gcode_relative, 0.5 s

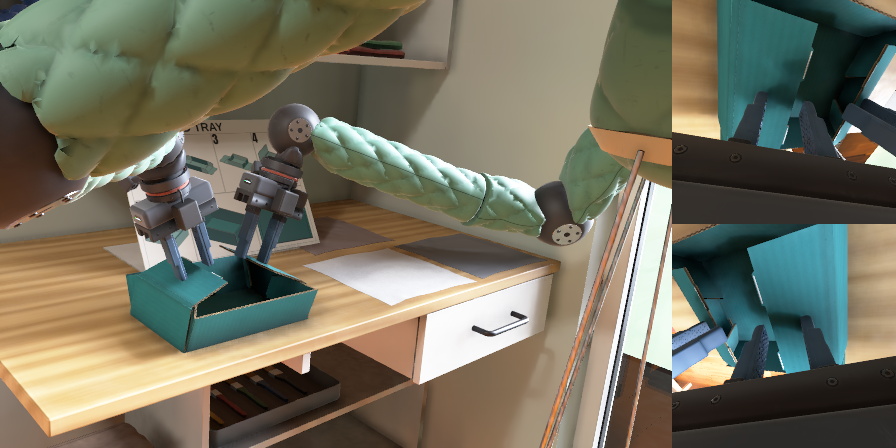R 668 114 899, 4 34 -94, -11 -93 -34, 36. L 681 223 898, -4 -33 -94, -11 -94 34, 36. Base. Camera -84 812 1221, 62 -74 -25, -75 -65 7

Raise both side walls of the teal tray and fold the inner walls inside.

T1 G91 G1 X-0.5 Y-5.7 Z0.4 A1.9 B-0.1 C0.0 S33.3
T2 G91 G1 X0.4 Y5.2 Z0.0 A-1.9 B0.3 C0.0 S33.1
